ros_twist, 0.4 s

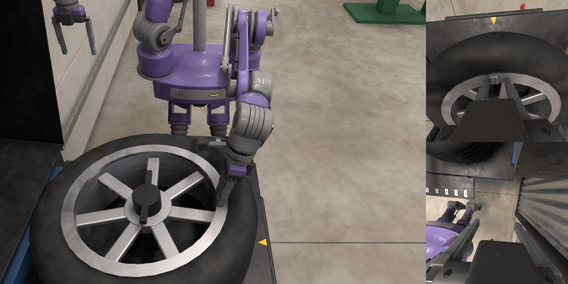R 197 -380 1050, 0 0 -100, 0 -100 0, 80. L 668 62 909, 0 -23 -97, 100 2 0, 34. Camera 1216 15 1575, -75 3 -67, 2 100 3

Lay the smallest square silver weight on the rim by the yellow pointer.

right_twist: {linear: {x: 0.000, y: 0.000, z: 0.000}, angular: {x: 0.00, y: 0.00, z: 0.00}}
right_gripper: {position: 0.080}
left_twist: {linear: {x: 0.001, y: 0.001, z: 0.028}, angular: {x: 0.01, y: 0.00, z: -0.01}}
left_gripper: {position: 0.034}
